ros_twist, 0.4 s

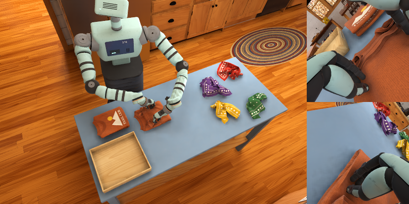R 429 126 869, 0 -5 -100, -16 99 -5, 7, tips 13 29 104, 18 49 105, 3 49 105. L 544 153 869, 2 -9 -100, -24 97 -9, 7, tips 12 -29 104, 18 -49 105, 3 -49 105. Base. Camera 1198 -78 2098, -54 16 -82, 25 97 3

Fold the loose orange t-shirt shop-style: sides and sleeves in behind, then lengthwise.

right_twist: {linear: {x: 0.000, y: -0.004, z: 0.001}, angular: {x: 0.00, y: 0.00, z: 0.00}}
right_gripper: {position: 0.007}
right_thumb: {thumb_x: 0.000, thumb_y: 0.000, thumb_z: 0.000}
right_index: {index_x: 0.000, index_y: 0.000, index_z: 0.000}
right_middle: {middle_x: 0.000, middle_y: 0.000, middle_z: 0.000}
left_twist: {linear: {x: 0.000, y: -0.005, z: 0.001}, angular: {x: 0.00, y: 0.00, z: 0.00}}
left_gripper: {position: 0.008}
left_thumb: {thumb_x: 0.000, thumb_y: 0.000, thumb_z: 0.000}
left_index: {index_x: 0.000, index_y: 0.000, index_z: 0.000}
left_middle: {middle_x: 0.000, middle_y: 0.000, middle_z: 0.000}
cmd_vel: {linear: {x: 0.000, y: 0.000}, angular: {z: 0.000}}
